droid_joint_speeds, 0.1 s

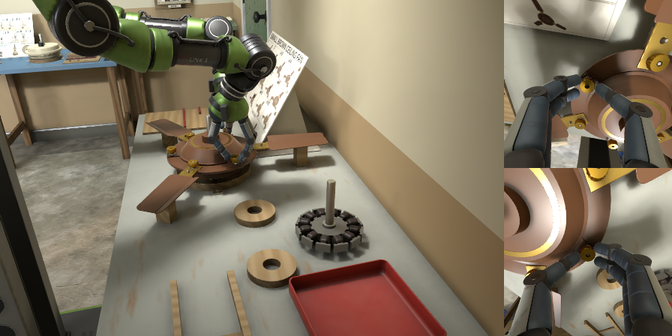R joints -17 15 64 23 -106 40, 474 -64 89, 7 -2 -100, 92 -39 7, 19, tips 0 -20 144, 12 17 146, -12 16 146. L joints -8 6 77 36 -79 92, 487 108 95, 0 7 -100, 0 -100 -7, 21, tips 0 19 144, 12 -18 146, -12 -19 146. Torso joints 833. Base. Camera 312 -995 526, 19 87 -45, 97 -23 -4

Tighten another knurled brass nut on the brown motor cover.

[0.00, 0.02, -0.03, -0.04, -0.05, -0.10, 0.86, 0.000, 0.000, 0.000, 0.000, -0.011, -0.005, 0.000, 0.000, 0.000, -0.12, -0.16, 0.13, -0.42, 0.74, 1.27, 0.86, 0.000, -0.030, 0.001, 0.000, 0.049, 0.001, 0.000, 0.044, -0.004, 0.000, 0.000, 0.000, 0.00]
